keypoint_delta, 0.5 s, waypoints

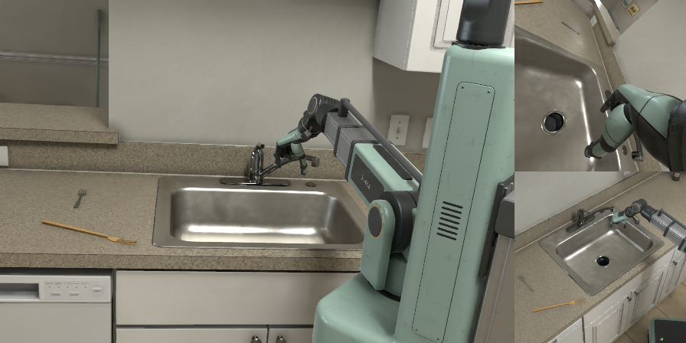R 141 519 1641, 16 97 21, -80 1 59, 48, tips 15 4 125, 15 89 126, 6 44 74, -10 40 66. Camera 1600, 2 31 95, 100 -8 0

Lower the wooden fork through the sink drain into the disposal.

R416520446468502537484502476t500514482i501484481m500500500r500500500
